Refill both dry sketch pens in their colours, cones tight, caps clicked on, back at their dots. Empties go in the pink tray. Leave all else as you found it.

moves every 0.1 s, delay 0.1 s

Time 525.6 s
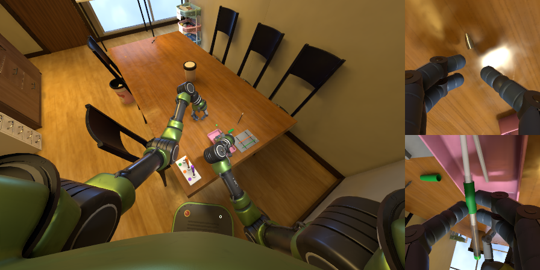C557 R528667356498574567409527467005t500488645i512510647m488509646e556657242 L494674398499600501600501494017t500518646i512484647m488483646e460630315

R495492508
R492488511
R490485514
R489483516
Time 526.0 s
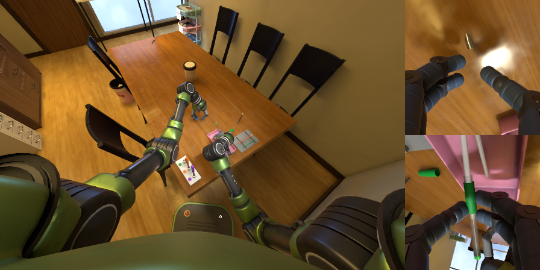C557 R526665358498574567409527467005t500488645i512510647m488509646e554657245 L494674398499600501600501494017t500518646i512484647m488483646e460630315

R488483517
R488482518
R489483517
R490484515
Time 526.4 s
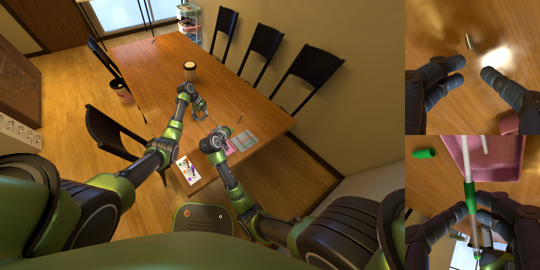C557 R523660364498574567409527467005t500488645i512510647m488509646e549656252 L494674398499600501600501494017t500518646i512484647m488483646e460630315

R492488511
R494491508
R497495504
hold
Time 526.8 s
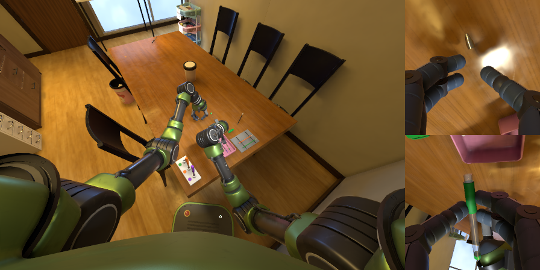C557 R520655368498574567409527467005t500488645i512510647m488509646e546655258 L494674398499600501600501494017t500518646i512484647m488483646e460630314

hold
hold
R509499497499501501500 L505498502503505501500
R519498495496503503500 L510496505507511502500
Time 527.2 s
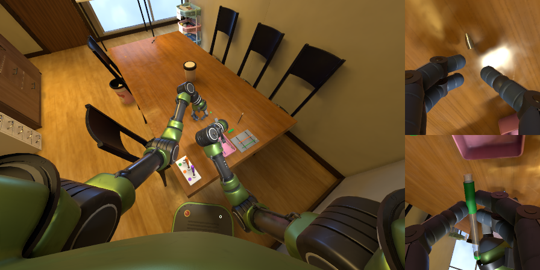C557 R519655369498574567409527467005t500488645i512510647m488509646e545655259 L494674398499600501600501494017t500518646i512484647m488483646e460630315

R537497491493506506500 L520493510513522503500
R551496487490508508500 L528490514518531505500
R563496481488509510500 L537487516522538506500
R568496477487509512500 L543485515524541506500t500499500m500501500
